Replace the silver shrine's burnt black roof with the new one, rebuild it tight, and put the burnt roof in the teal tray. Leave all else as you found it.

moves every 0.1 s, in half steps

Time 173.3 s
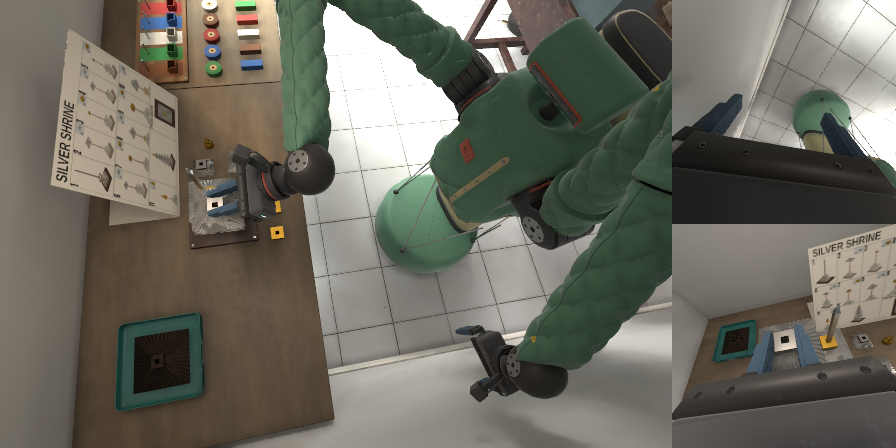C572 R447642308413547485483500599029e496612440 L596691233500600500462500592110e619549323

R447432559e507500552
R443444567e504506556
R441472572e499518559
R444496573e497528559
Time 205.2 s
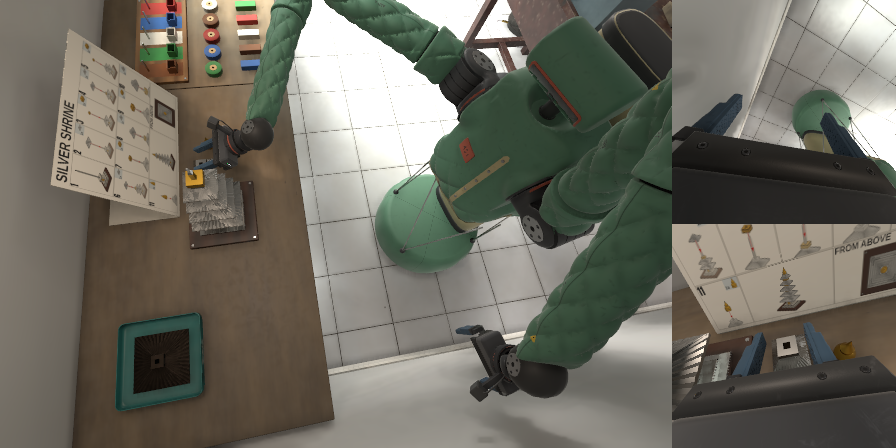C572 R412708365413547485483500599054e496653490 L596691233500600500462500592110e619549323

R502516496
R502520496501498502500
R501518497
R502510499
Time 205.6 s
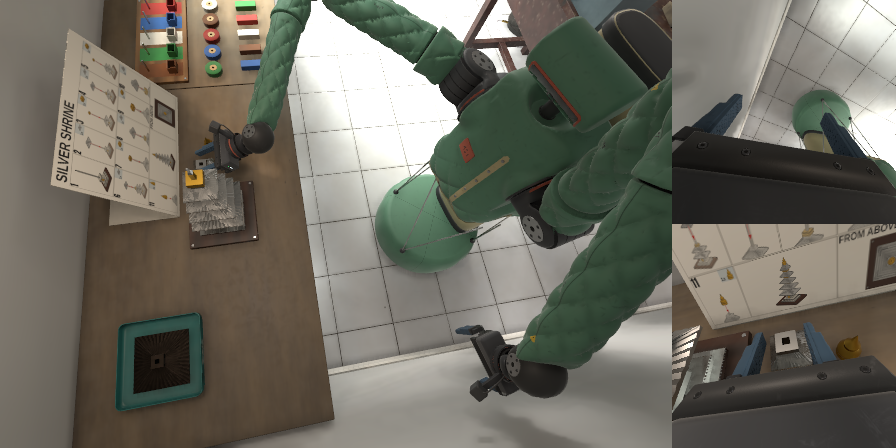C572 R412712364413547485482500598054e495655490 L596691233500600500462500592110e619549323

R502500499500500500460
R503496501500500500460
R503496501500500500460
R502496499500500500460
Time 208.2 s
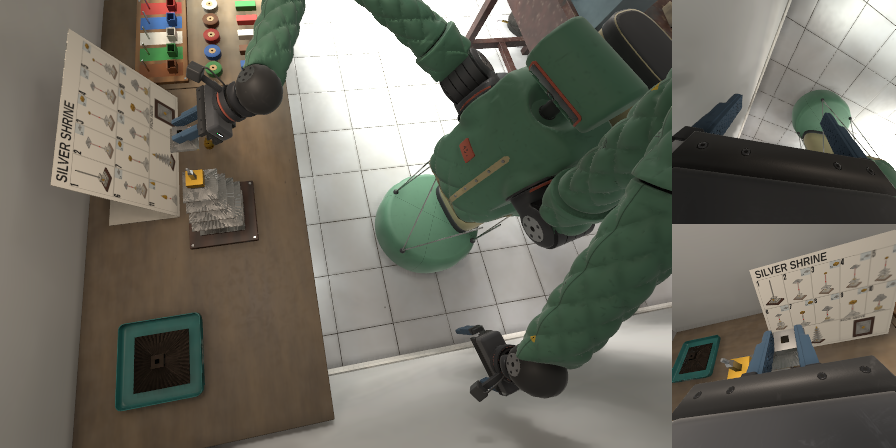C572 R424646347413547484482500598029e501623479 L596691233500600500462500592110e619549323

R530420432e496456429
R529450423e489468422
R526476420e485478420
R518506439e485494439
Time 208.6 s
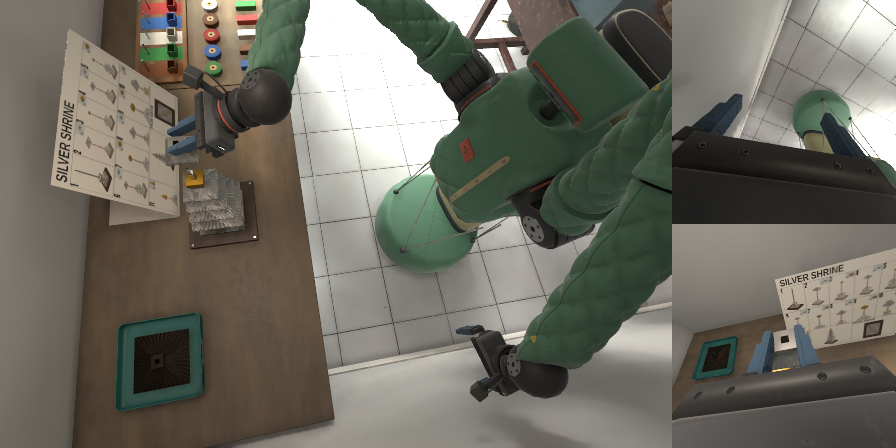C572 R430635332413547485483500598029e500614464 L596691233500600500462500592110e619549323

R510522463
R504518488
R503504498
hold
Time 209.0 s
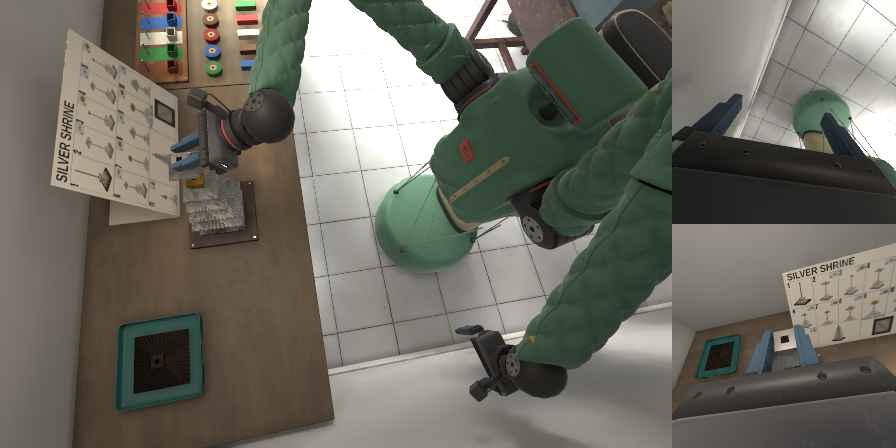C572 R431638327413547485483500598029e498615460 L596691233500600500462500592110e619549323

hold
hold
hold
R503506498500502500500
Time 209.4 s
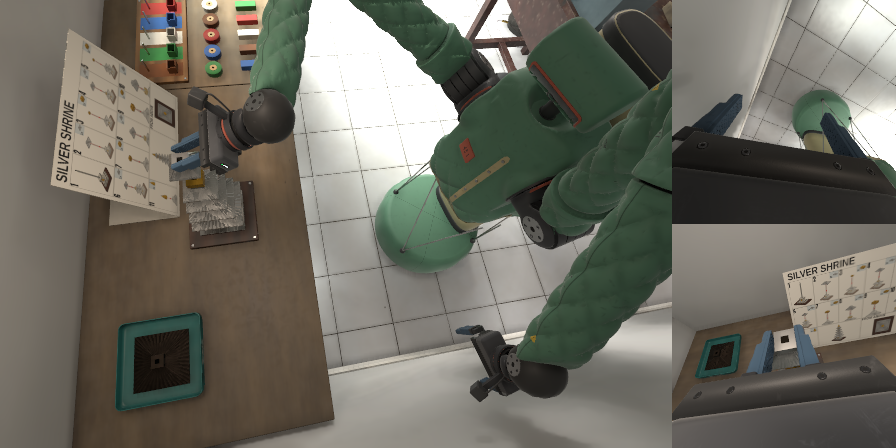C572 R431638327413547484482500598029e498615460 L596691233500600500462500592110e619549323

R503516498
R502526499
R503530501
R503530501
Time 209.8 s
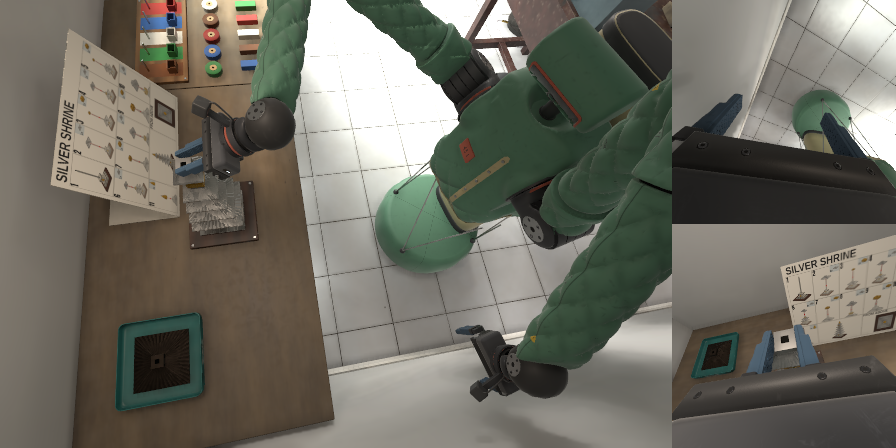C572 R431644327413547485483500599029e497617460 L596691233500600500462500592110e619549323

R502528499
R502528499e491512494
R504524500
R504510500
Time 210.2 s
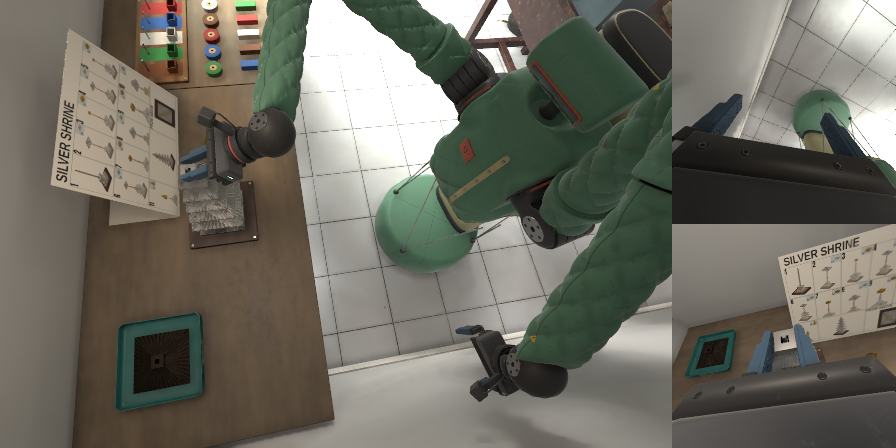C572 R431650327413547485483500599029e496619460 L596691233500600500462500592110e619549323

hold
hold
R502498499500500500525
hold
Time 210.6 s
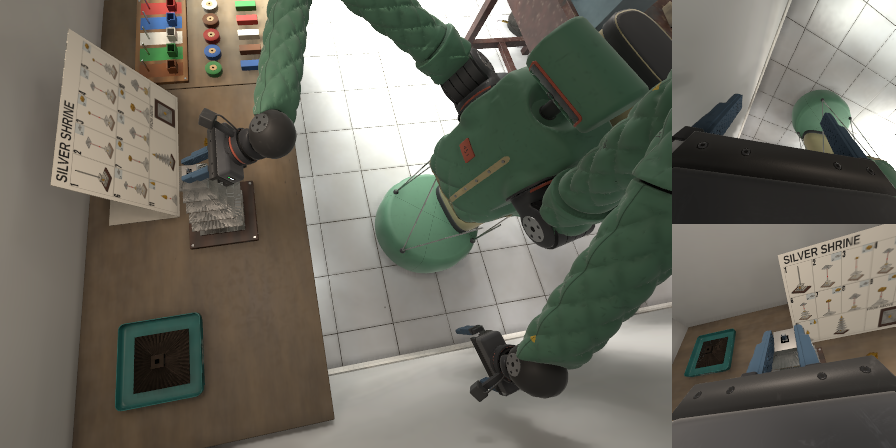C572 R431651327413547485483500599035e496620460 L596691233500600500462500592110e619549323

hold
hold
R507494500
R523486502
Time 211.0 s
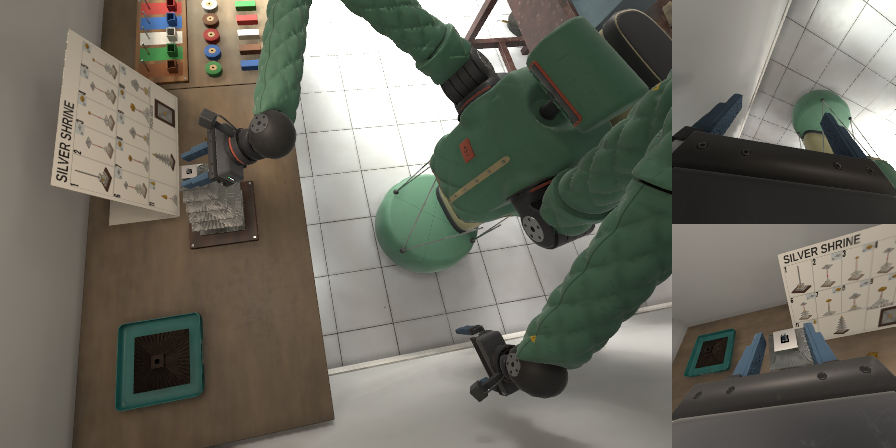C572 R431651327413547485483500599054e496620460 L596691233500600500462500592110e619549323

R538480507500498500500
R550482516501490494500
R552490531505482485500e514504553
R541510557508468476500e519524587
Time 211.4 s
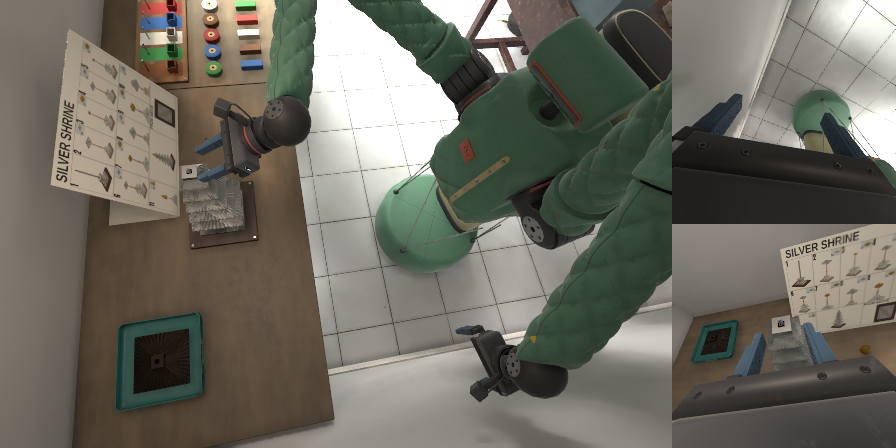C572 R440648331417551480477500597054e498619467 L596691233500600500462500592110e619549323

R525532581511456469500e521550617
R503552592515450464500e519568618
R488562586518450465500e515566592
R475568581521450466500
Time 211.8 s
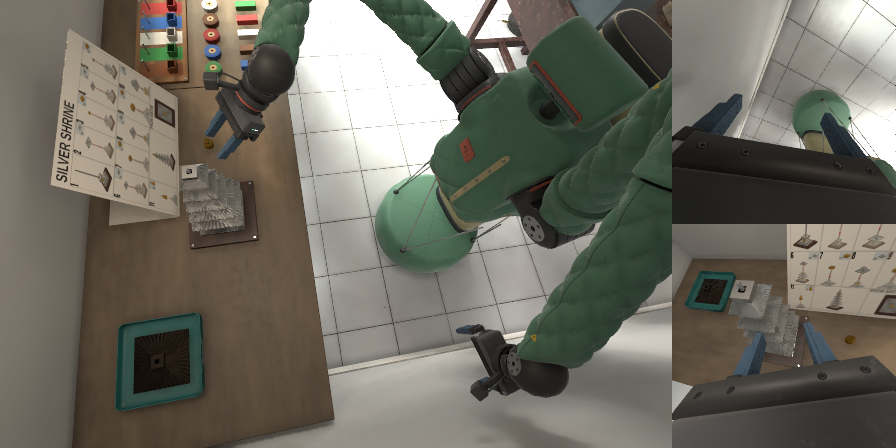C572 R442658349441572463446499584054e503630491 L596690234500600500461500592110e619549323

R469570576525450468500
R466570571528450473500
R461572569530450476500
R455574568533450477500
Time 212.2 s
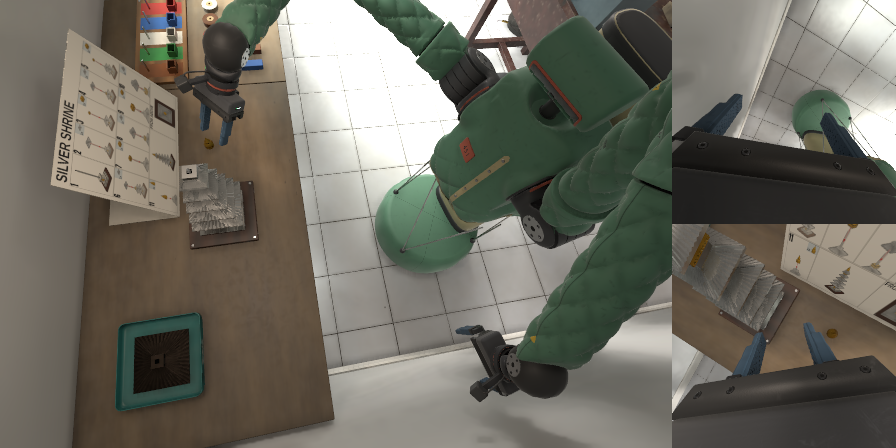C572 R434674365472588462419499558054e503641498 L596691233500600500462500592110e619549322

R451574566535450480500e476522470
R449574562535450485500
R449574558538452488500
R450578555540452492500
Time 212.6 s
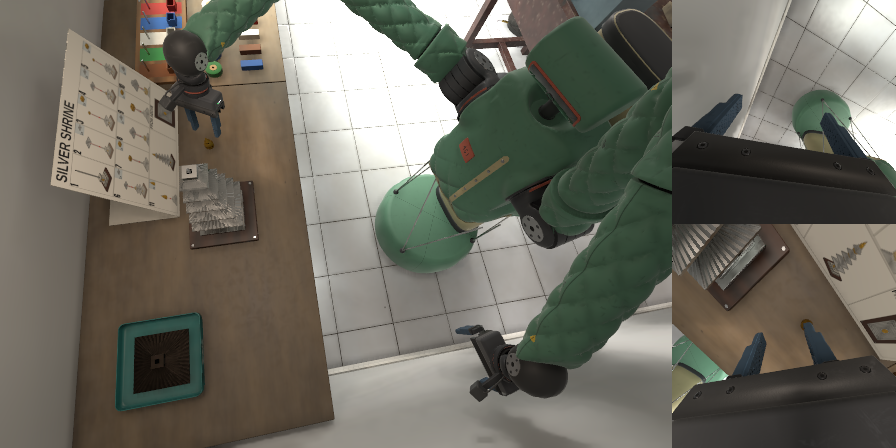C572 R423691378495598481403500525054e498645492 L596691233500600500462500592110e619550323

R453576546536456497500
R468564532527468497500e475514457
R488548515514482500500e486508474
R498522504507492503500e492504484
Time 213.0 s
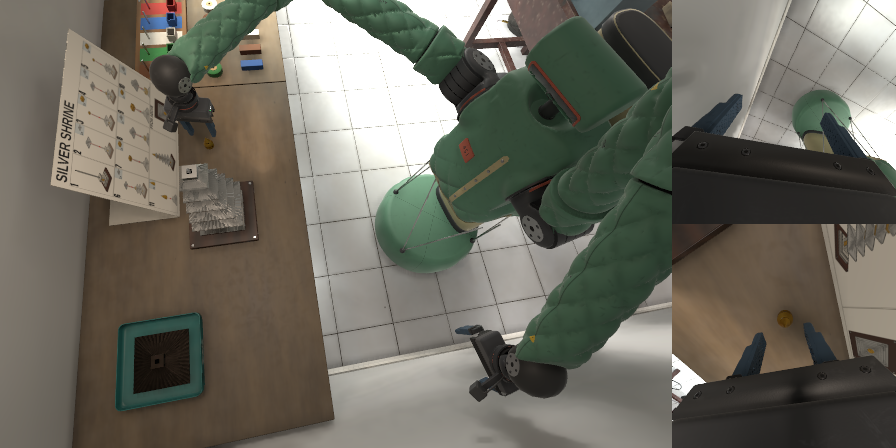C572 R415705386501600499400501501054e495647485 L596691233500600500462500592110e619549323

Re493508488
R502494499
hold
hold
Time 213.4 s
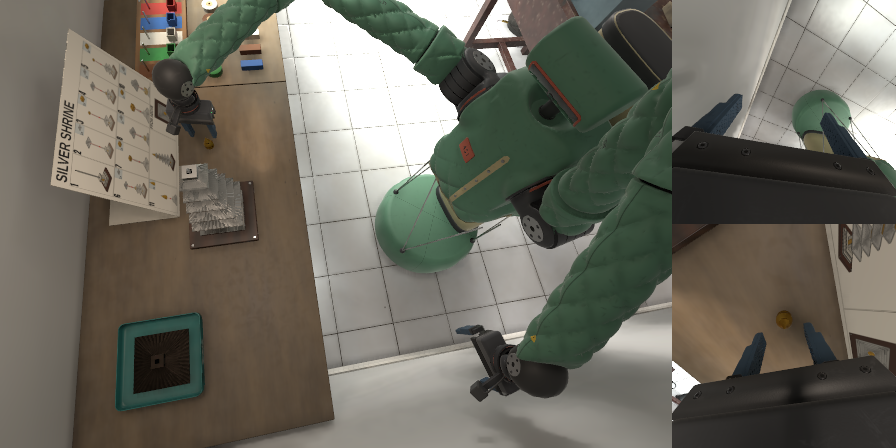C572 R415706386500600500400500500054e494647485 L596691233500600500462500592110e619549323

hold
R503510498
R503524498
R501538497502500499500
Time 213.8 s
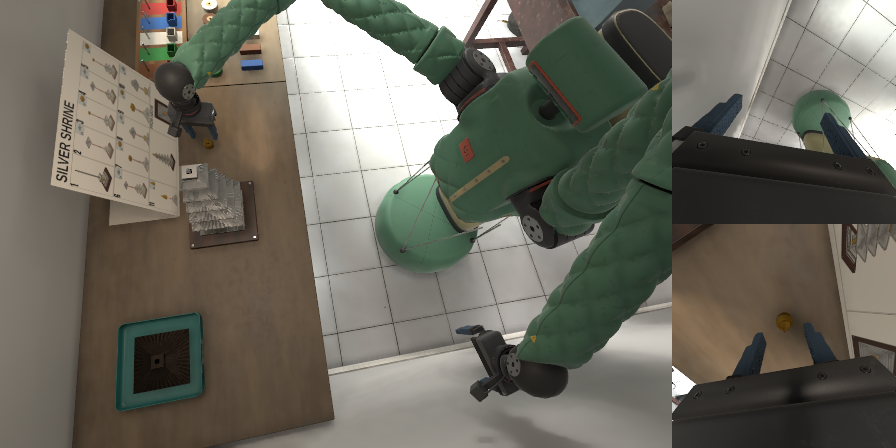C572 R415709385500600500400499500054e494649485 L596691233500600500462500592110e619549323

R501544497
R501540497
R502530499
R502514499
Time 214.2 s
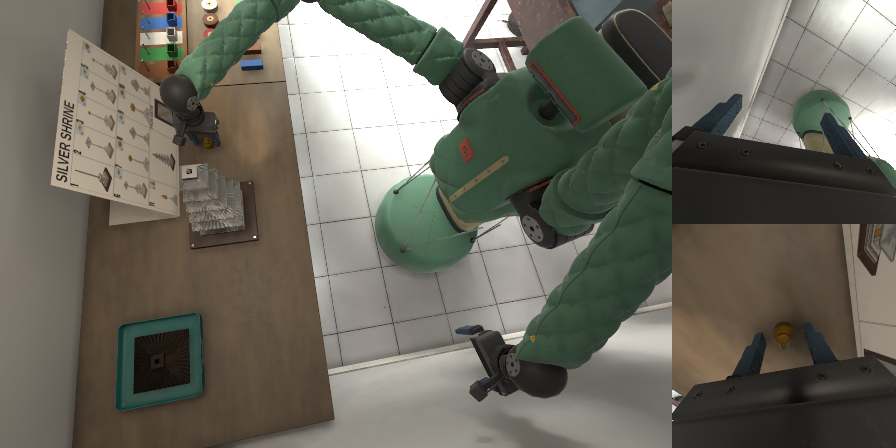C572 R415718385500600500400500500054e493652484 L596691233500600500462500592110e619549323

R503502501500500500460
R502496499500500500460
R502496499500500500460
R502496499500500500467
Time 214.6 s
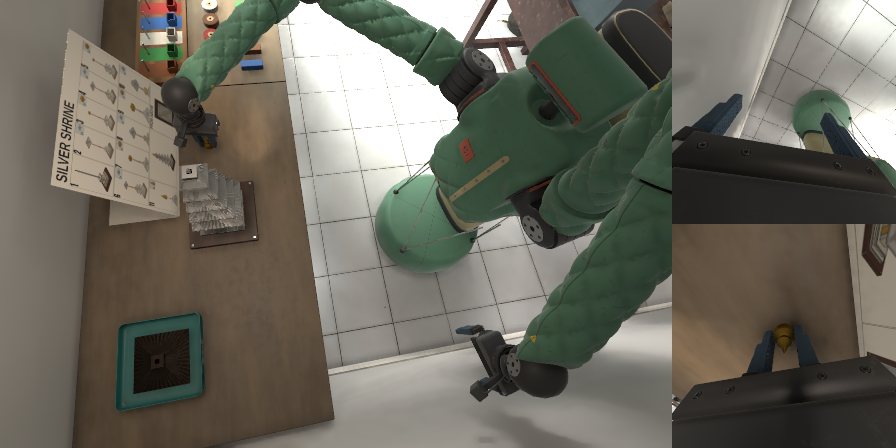C572 R415719385500600500400500500028e493653484 L596691233500600500462500592110e619549323

hold
hold
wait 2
R503476498
R503456498500496500500
